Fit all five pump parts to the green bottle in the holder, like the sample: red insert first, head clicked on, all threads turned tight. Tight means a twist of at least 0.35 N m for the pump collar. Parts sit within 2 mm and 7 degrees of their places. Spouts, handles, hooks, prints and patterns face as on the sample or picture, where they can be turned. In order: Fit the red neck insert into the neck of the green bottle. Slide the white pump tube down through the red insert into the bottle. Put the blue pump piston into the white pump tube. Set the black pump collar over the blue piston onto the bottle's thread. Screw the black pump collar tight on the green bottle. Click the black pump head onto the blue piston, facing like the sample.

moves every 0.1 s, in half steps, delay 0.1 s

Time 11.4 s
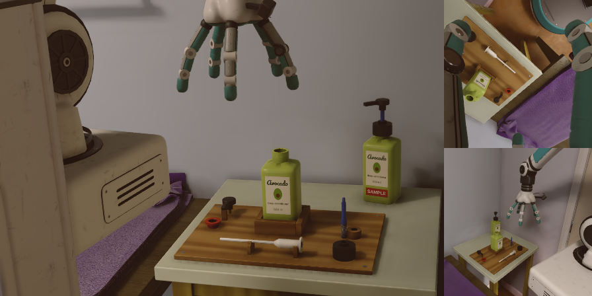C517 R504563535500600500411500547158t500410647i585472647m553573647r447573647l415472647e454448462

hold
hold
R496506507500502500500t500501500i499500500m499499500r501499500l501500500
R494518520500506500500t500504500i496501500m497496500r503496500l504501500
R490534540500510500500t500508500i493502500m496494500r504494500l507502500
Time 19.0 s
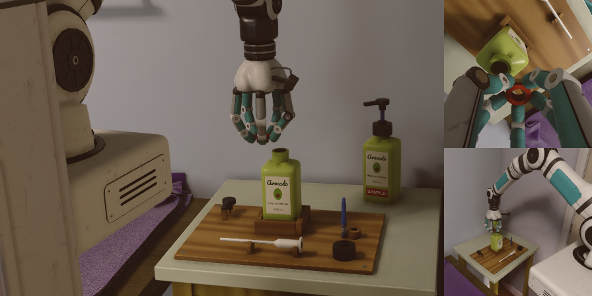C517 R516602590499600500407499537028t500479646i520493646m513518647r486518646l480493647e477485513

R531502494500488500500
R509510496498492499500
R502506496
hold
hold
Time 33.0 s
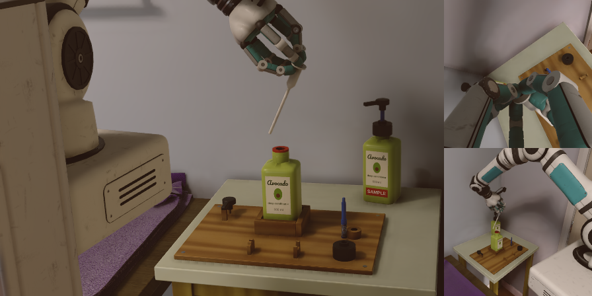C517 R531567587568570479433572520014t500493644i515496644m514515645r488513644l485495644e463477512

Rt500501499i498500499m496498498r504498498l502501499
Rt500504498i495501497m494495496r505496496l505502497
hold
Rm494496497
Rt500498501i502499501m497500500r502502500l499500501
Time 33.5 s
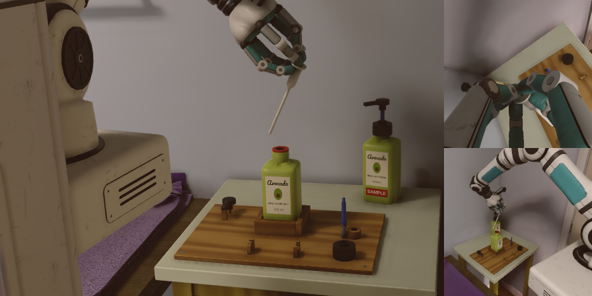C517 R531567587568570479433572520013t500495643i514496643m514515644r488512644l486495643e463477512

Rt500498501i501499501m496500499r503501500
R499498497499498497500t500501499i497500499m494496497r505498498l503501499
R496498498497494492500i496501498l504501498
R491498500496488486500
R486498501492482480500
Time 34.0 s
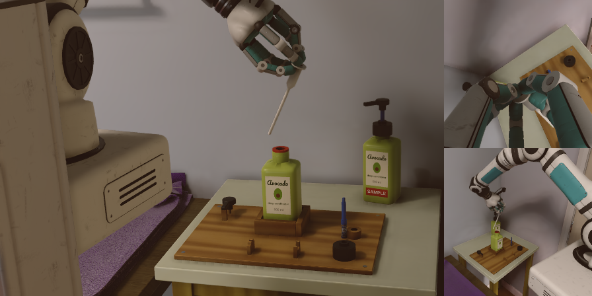C517 R531567587571568479435574518013t500494643i514496643m514515645r488512644l486495644e462477513

R482500500491480475500
R480502499492478473500
R478504500490476472500t500499501i501499501m496500499r503501500l499500500
R474506502490476472500t500497502i503499502m498502500r501503501l497499502
R471508503491478475500
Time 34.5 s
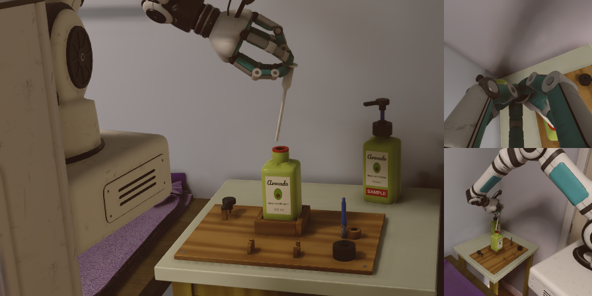C517 R526567589588546491453588499013t500494644i514496643m514515645r488512644l485495644e457477513

R472510506492482477500t500499500i500499500m497499499r503501499l499500500
R480516503495488484500t500504498i495501497m494495497r506496497l505502497
R491524500497494492500t500504498
R499534497499498497500
R502546496t500499500i501499500m496499498r503501499l499500500
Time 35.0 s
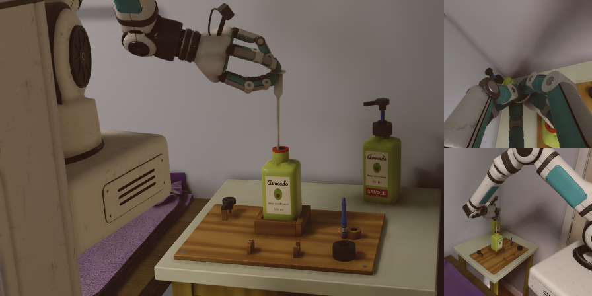C517 R521572590595532500468594489013t500495643i513496643m514515645r488512644l486495643e453480517

R500566496t500501500i498500499m494497497r505498498l502501499
R499582497t500501499r505498497l503501498
R499588497i497501498
R501582498500498500500
R502566496
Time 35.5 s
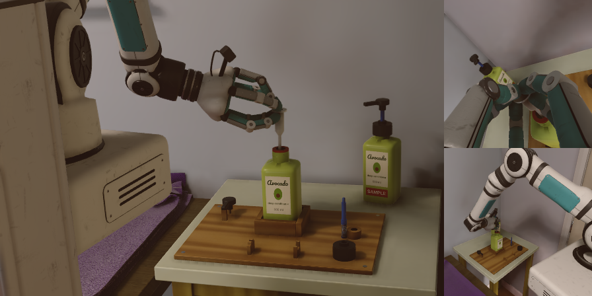C517 R520592590595532500468594489013t500495643i513496643m514515645r488512644l486495643e454491525

R502550496
R500536496
R500526496
R499512497
R501504498
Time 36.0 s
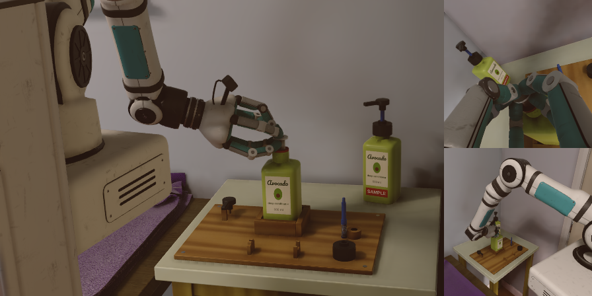C517 R521604590595532501468594489013t500495643i513496643m514515645r488512644l486495643e454501529

hold
hold
Ri498500499r505498498l502501499
Rt500496501i501499500m496499498r503500499l499500500
Rt500487503i506498503m498502501r500505502l494499503
Rt500482504i510497504m500505502r498508503l491497504
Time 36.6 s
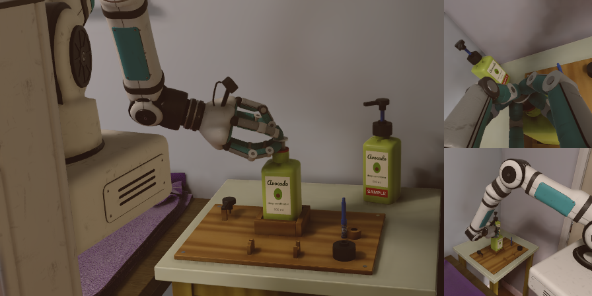C517 R521604590595532501468594489014t500493643i514496643m514515645r488512644l485495643e454502529

Rt500484503i509497503m501506502r498508503l492498503
Rr498508502
Rt500497500m501505501r497508502
Rr497509503
Rr497509503
Rm501505502r497510503
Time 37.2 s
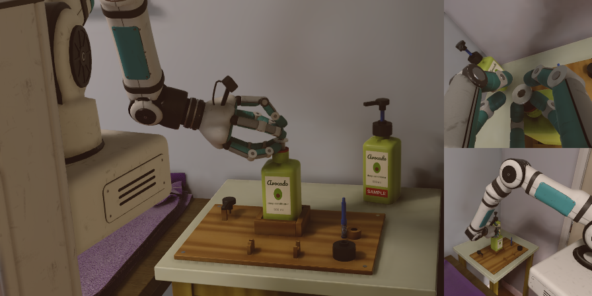C517 R521603590595532501468594489030t500475647i524492646m514519646r487516645l477493646e454501529

R500502496r496510504
R497502496m502505502r496511504
R493502496m502505502r496511504
R490504497r496512504
R488504496m502505502
R487502495r496513504
R487496495
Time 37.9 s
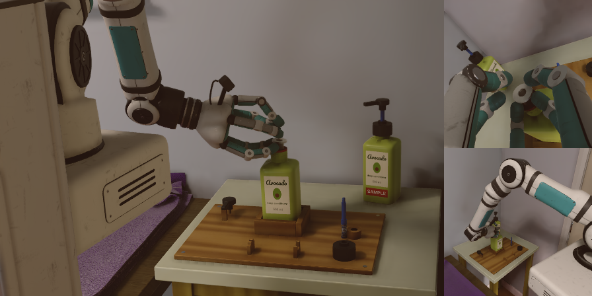C517 R519603590595532501468594489034t500475647i524492646m516521647r485519646l477493646e453501529

R488492496r500503501
R488488496m499499499r502494498
R493492496m499497499r502492498
Rr502493498
R501498498
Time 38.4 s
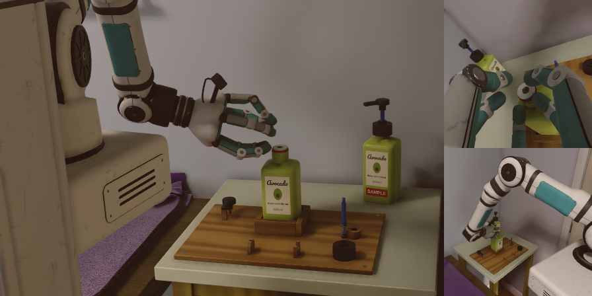C517 R516602590595532501468594489039t500475647i524492646m516523648r484525648l477493646e451500529

hold
hold
hold
Rm500499500
hold
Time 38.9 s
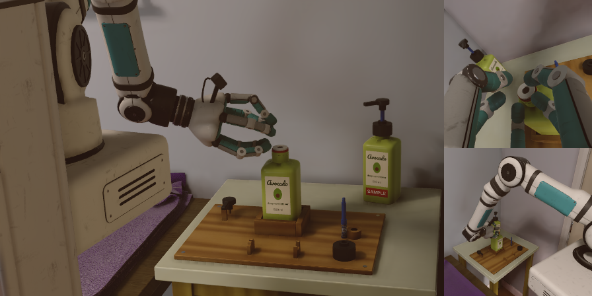C517 R516602590595532501468594489035t500475647i524492646m515521647r485520647l477493646e451500529

hold
hold
hold
hold
R501490498500500504500t500501500m499499500r501499500
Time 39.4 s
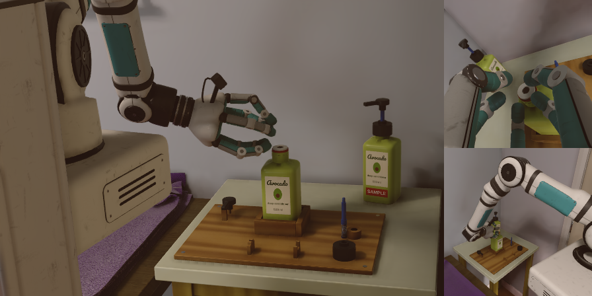C517 R516602590595532501468594489034t500475647i524492646m515520647r485520647l477493646e451500529

R502480496497498510500t500504500i497501500m497496500r503496500l504501500
R506470494495494518500t500505500i496501500m496495500r503496500
R513466489495490527500l505501500
R525470484495490531500t500501500i499500500m499498499l501500500
R535482480491488534500t500504498i495502498m496495497r504495497l506502497
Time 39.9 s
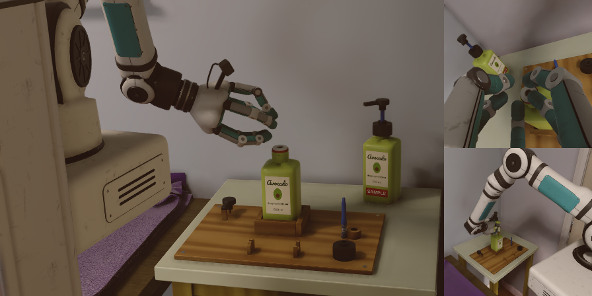C517 R516598590591541503460590485026t500479647i522493646m512517647r487517647l480493647e453490524

R544500476490488536500t500501500i498501500m500500499r501499500l501500500
R552512471492488537500m500501500
R555518468492490537500i500500501
R555518468492490537500m501501501
R557518469492488537500
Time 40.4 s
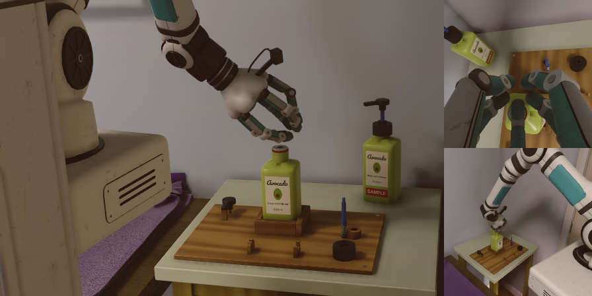C517 R528599584571571507434569472021t500481646i519494646m511515646r489515647l482494646e464479513

R557518469493488535500
R554518470491488534500
R552520471491488534500
R548524473493488535500
R544530476492488537500
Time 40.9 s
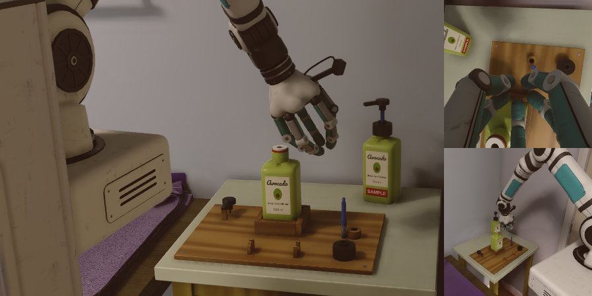C517 R542605576544590507419542460022t500481647i518494646m511516647r489515647l482494646e478478507

R535538480490486536500
R526542484492486537500
R516546491493488535500
R510544494493490530500
R505534496495492522500
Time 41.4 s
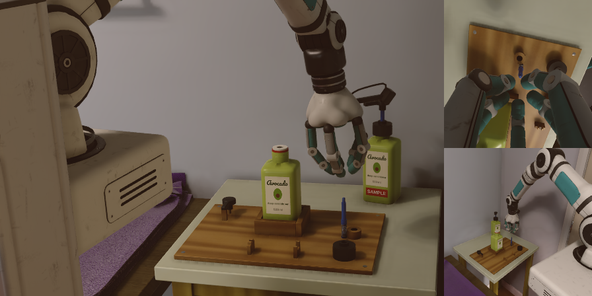C517 R550616572512599502415511449022t500481647i518494646m511516647r489515647l482494646e492490508

R502522496497494514500
R499510497
hold
hold
R498498499
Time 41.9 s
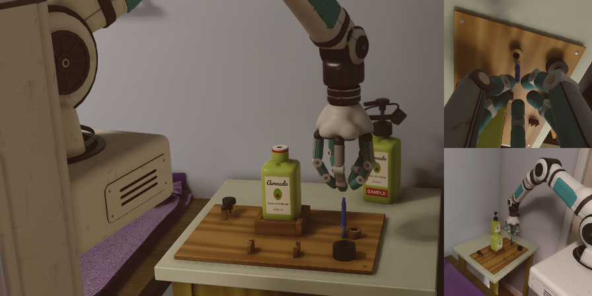C517 R550622572500600500417500445022t500481647i518494646m511516647r489515647l482494646e497498509

hold
hold
R498500499
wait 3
R499510497
R501524498
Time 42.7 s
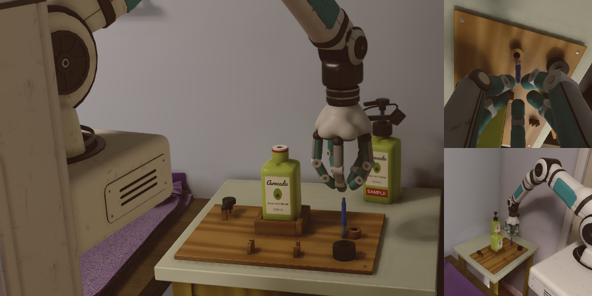C517 R550622572500600500417500445022t500481647i518494646m511516647r489515647l482494646e497498509

R501542498
R500550500
R499544497
R499530497
R499514497
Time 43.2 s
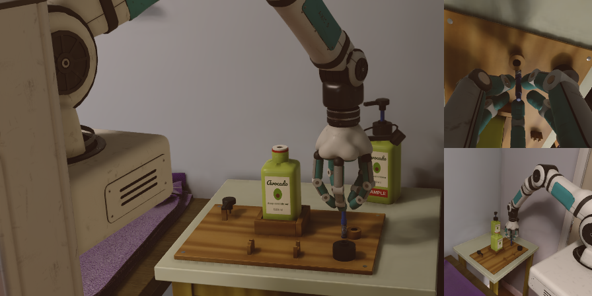C517 R550632572500600499417500445022t500481647i518494646m511516647r489515647l482494646e499505511

hold
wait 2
Rt500502500i499500500m499499500r501498500l501501500
Rt500505500i496501500m497496500r503496500l504502500
hold
Rt500505500i495501500m497496500r503495500l505502500
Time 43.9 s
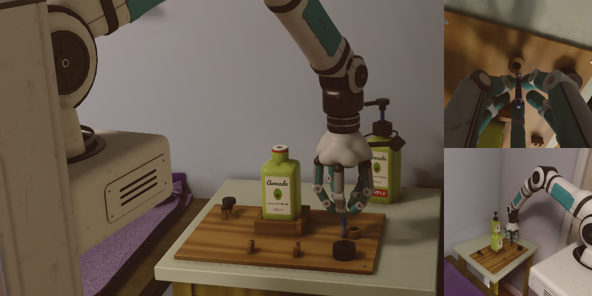C517 R550634572500600500417500445019t500483647i518494647m511515647r490514647l483494647e499507512

Rt500505500i495502500m497495500r503495500l505502500
Rt500505500i495502500m497496500r503495500l505501500
Rt500505500i495502500m496495500r504495500l505502500
Rt500506499i494502499m496495499r505494501l506502499
Rt500501499i493502500m499498499r503496500l508502501
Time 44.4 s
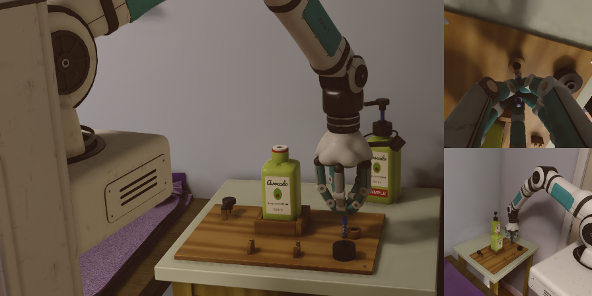C517 R550634572500600500417500445007t500489647i512496647m507510648r493509648l488496648e499507512

Rt500503499i497501499m498496498r503494497l509503501
Rt500511494i487504491m491487491r510485488l513504491
Rt500519488i476508481m484479482r517477479l523508479
R499498497t500521486i473509478m482477479r518475477l526509475
R501486498t500517489i478507484m486481484r515479482l521507482
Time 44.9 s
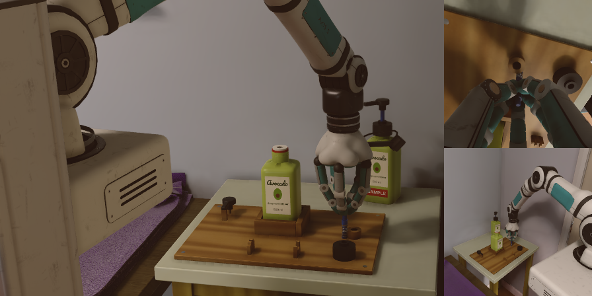C517 R550634572500600500417500445003t500491647i510497647m506508647r495507649l492497649e499507512

R501472498t500516490i479507485l521507484
R499458497r516480483
R498444499
R500426500
R496414500
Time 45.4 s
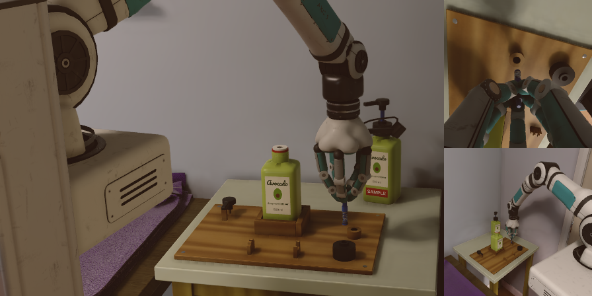C517 R550626572500600500417500445002t500491647i509497647m506508647r495507649l491498647e498501510

R482408509
R465408520
R447418533
R435430542499498502500
R428438546
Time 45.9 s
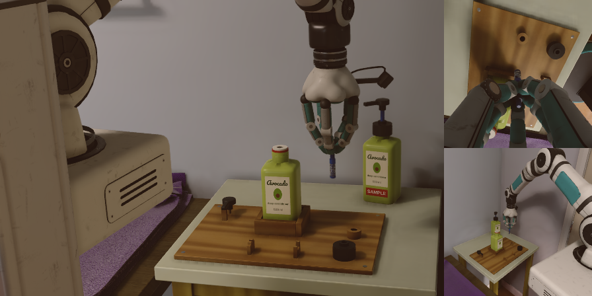C517 R543603576500600500417500445002t500491647i509497647m506508647r495507649l491498647e490487507

R427440548
R430446542r517480482l521507485
R440458536
R461484522
R482508509
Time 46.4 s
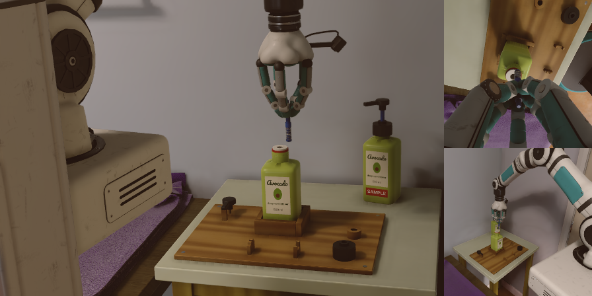C517 R525589588500600499417500444002t500491647i509497647m506508647r495507649l491498647e479481509

R496512500t500517489i479508484m486480484r517479481l521507484
R501504498
Ri477508483m486479483r518478480l522508483
Rt500518488m485479482r518477479l523508482
hold
Ri476508482m485478481r519476478l524508481
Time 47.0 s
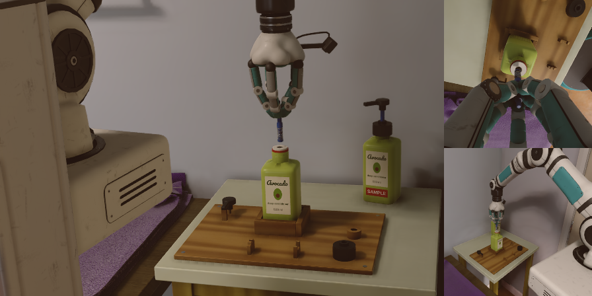C517 R522590590500600499417499444002t500491647i509497647m506508647r495507648l491498647e479482510

R502498496t500519487r519476477
Ri475509481m484477480l525508481
R502496496i475509480r520475476l525508480
Rt500520487i474509480
R502498496i474509479m483476478r520474475l526509479
Rt500521486
R499502497i473510478r521473474l527509478
R497508496499500502500t501522485i472510478m482475477r521473473l528509477
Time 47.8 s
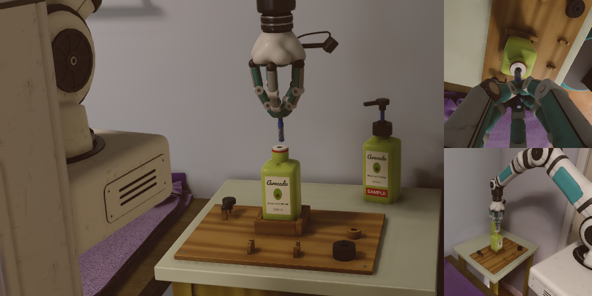C517 R523590590500600499417499444002t500491647i509497647m506507647r495507648l492498647e479482510

R497512496
R499514497499500502500
R499514497499500502500
R500514496
R502520496
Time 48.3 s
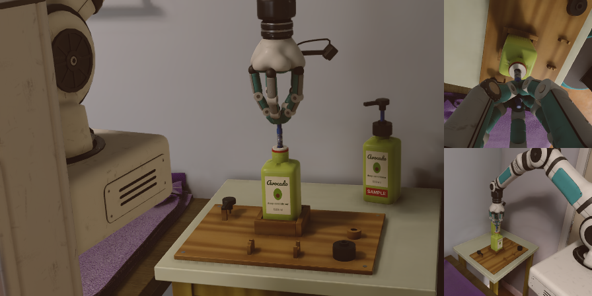C517 R522593590498600499417498444002t500491647i509497647m506507647r495507648l492498647e480484511

R502536496
R501542498
R499538497
R500526496
R500512496
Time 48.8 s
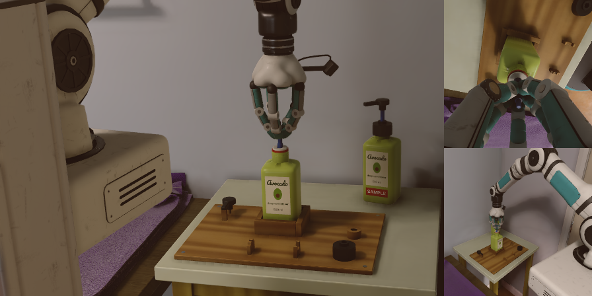C517 R522602590498600498417497444002t500491647i509497647m506507647r495507648l492498647e481488513

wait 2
Rt500511493i485505490m490486490r512485488l515505490
Rt500499500i499500500m500499500r500499500l501500500
Ri501500500m500501500r500500499l499500500
Rm500501500r500501500
Rt500500499i500500499m500500499r500501499l500500499
Rt500499499i501500499m501500499r500501499l500500499
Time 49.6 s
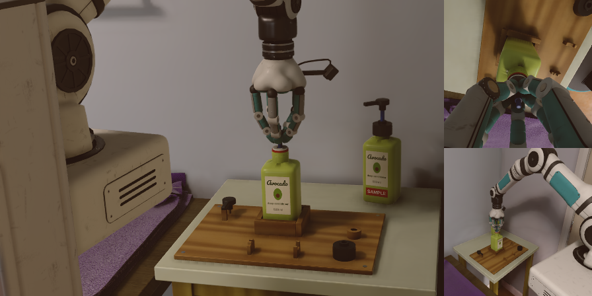C517 R522603590498600498417498444006t500489647i511497647m507509648r494509649l489497648e481488514

Rt500495499i504499499m503503499r497504498l496498499
Rt500491500i509497500m505507499r494508498l492497499
Rt500489500i511496500m507509499r493510498l489496499
Rt500493501i507498501m504506500r495506500l492497500
Rt500498500i503499500l496499500
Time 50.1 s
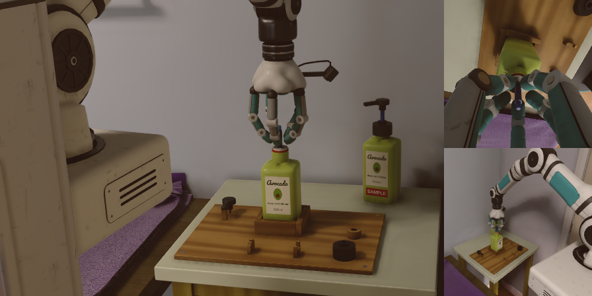C517 R522603590498600498417497444024t500479646i519494646m512516646r488516646l482494646e481488514

hold
Ri499500500r501499500
Rr501499500
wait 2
R499486497t500496500i504499500m502503500r498503500l497499500
R499470497t500493500i507498500m504506500r496506500l493498500
R501446498t500490500i510497500m506508500r494508500l491497500
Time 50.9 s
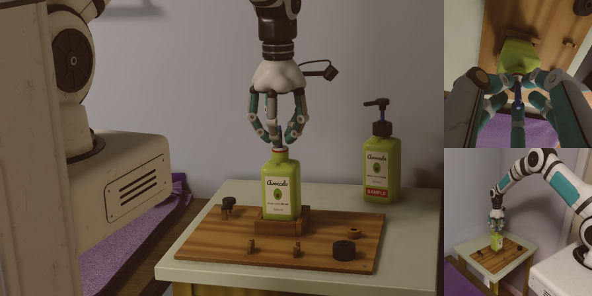C517 R522603590498600498417498444027t500478646i520493647m513518646r487517647l479493646e481488513

R504432493r495507500
R519452469500502500500
R535488442500504500500
R546522425500504500500
R550542418501504498500
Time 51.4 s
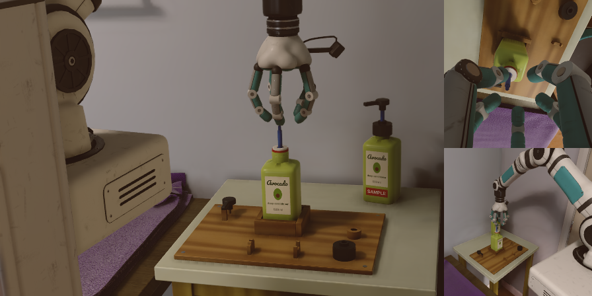C517 R526592584498600499416498445047t500469646i530490647m519525647r481526647l470491646e481480508

R550552418
R550552418500504500500
R548556421500504500500
R545564427501504498500
R538576436
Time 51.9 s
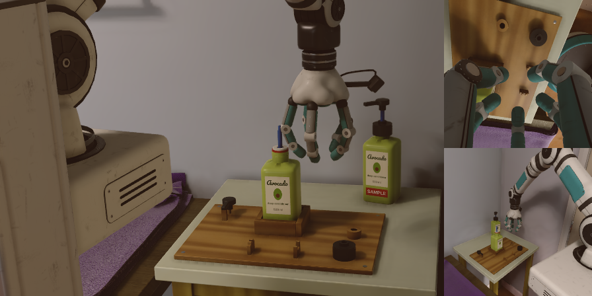C517 R539605563499600499415498448048t500468646i530490647m519526647r481526647l470491646e489480501

R530584448501502498500
R518586466501504498500
R510580481
R502560492
R500536496
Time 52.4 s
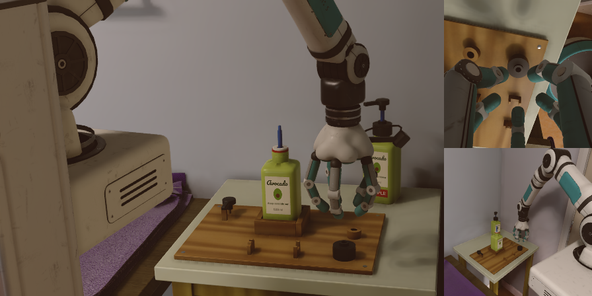C517 R547628551499600500413499450048t500468646i530490647m519526647r481526647l470491646e498490502

R501514498501502498500
hold
R498498499
hold
hold
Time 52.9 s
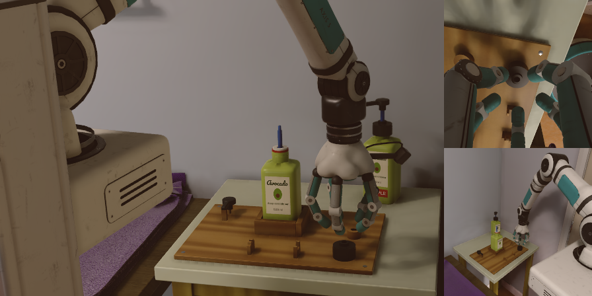C517 R547633551500600500413500451048t500468646i530490647m519526647r481526647l470491646e500493503

hold
R498498499
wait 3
R498510499
R498524499
R498542499
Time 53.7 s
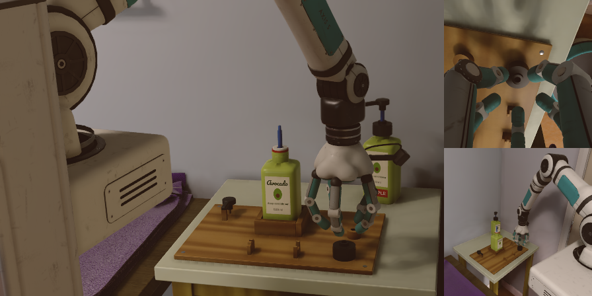C517 R547634551500600500413500451048t500468646i530490647m519526647r481526647l470491646e500494504

R500552500
R499548497
R499532497
R499514497
hold
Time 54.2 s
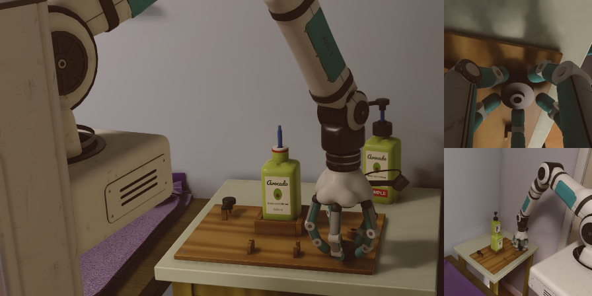C517 R547646551500600500413500451048t500468646i530490647m519526647r481526647l470491646e502502506

hold
Rt500501500i498500500m499499500r501499500l501500500
Rt500505500i495501500m497496500r503496500l504501500
hold
Rt500505500i495502500m497496500r503496500l504501500
Rt500505500i495502500m497496500r503496500l504501500
Rt500500501i495502500m497496500r501498500l504501500
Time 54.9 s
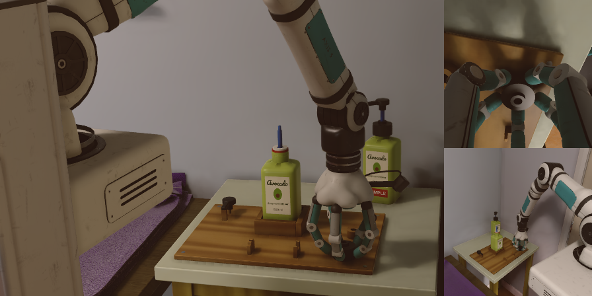C517 R547646551500600500413500451039t500473647i526491647m516522647r484523647l474492646e502502506

Rt500503499i496502498m497496498r503496498l504501499
Rt500509495i488504493m493490493r508489493l511504494
Rt500515492i481506489m488484489r512483489l519506489
Rt500515492i480506489m488483489r513482489l520507489
R500496500
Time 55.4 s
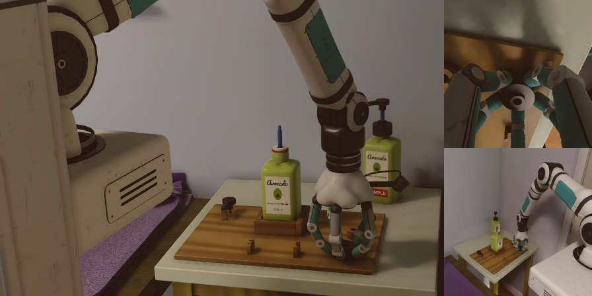C517 R547646551500600500413500451035t500475646i523492646m515520646r485521646l475492646e502502506

R500486500l519506490
R498470499m488484490l519505490
R499442497
R498418499
R494402508500498500500
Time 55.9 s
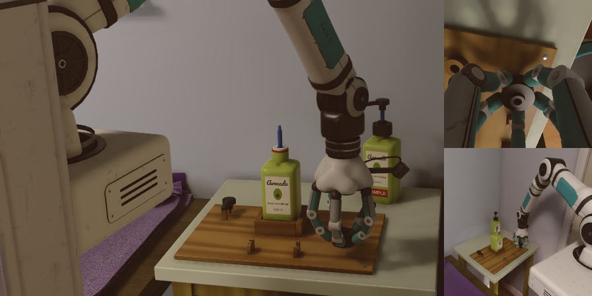C517 R547637552500600500413500451034t500475646i523492646m515520646r485521646l475493646e501498505

R484400521499494502500
R474406541499490502500
R464416556500488500500
R457422565500488500500
R456424567500488500500
